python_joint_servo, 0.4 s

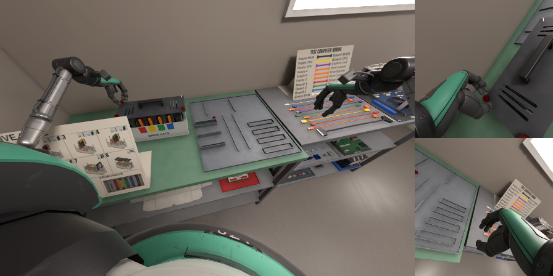R joints 51 38 -28 83 49 -79 3, 608 -274 236, 0 -1 -100, 96 27 -1, 28, tips 15 25 124, 24 68 125, 7 68 125, -10 40 66, -21 39 60. L joints 23 57 6 74 58 -71 -13, 505 576 186, -1 1 -100, -100 -7 1, 25, tips 16 -25 124, 23 -65 125, 6 -66 125, -9 -40 61, -22 -40 55. Torso joints 368. Base. Head 17 49. Camera 84 23 571, 62 19 -77, 28 -96 -1
right.servo_j([0.898, 0.661, -0.483, 1.444, 0.857, -1.373, 0.045])
right.gripper.move(0.028)
right.move_thumb(0.015, 0.025, 0.124)
right.move_index(0.024, 0.068, 0.125)
right.move_middle(0.007, 0.068, 0.125)
right.move_ring(-0.010, 0.040, 0.066)
right.move_little(-0.021, 0.039, 0.060)
left.servo_j([0.405, 0.988, 0.097, 1.296, 1.005, -1.237, -0.234])
left.gripper.move(0.025)
left.move_thumb(0.016, -0.025, 0.124)
left.move_index(0.023, -0.065, 0.125)
left.move_middle(0.006, -0.066, 0.125)
left.move_ring(-0.009, -0.040, 0.061)
left.move_little(-0.022, -0.040, 0.055)
torso.move(0.368)
base.move(0.000, 0.000, 0.000)
head.move(0.288, 0.849)

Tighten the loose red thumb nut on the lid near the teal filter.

right.servo_j([0.897, 0.660, -0.484, 1.442, 0.856, -1.371, 0.044])
right.move_index(0.024, 0.067, 0.125)
right.move_middle(0.007, 0.068, 0.126)
right.move_little(-0.021, 0.039, 0.059)
left.servo_j([0.482, 0.867, -0.018, 1.433, 0.330, -1.495, 0.818])
left.gripper.move(0.023)
left.move_thumb(0.015, -0.029, 0.124)
left.move_index(0.023, -0.064, 0.125)
left.move_middle(0.006, -0.064, 0.125)
left.move_ring(-0.010, -0.040, 0.066)
left.move_little(-0.021, -0.039, 0.059)
head.move(0.287, 0.847)
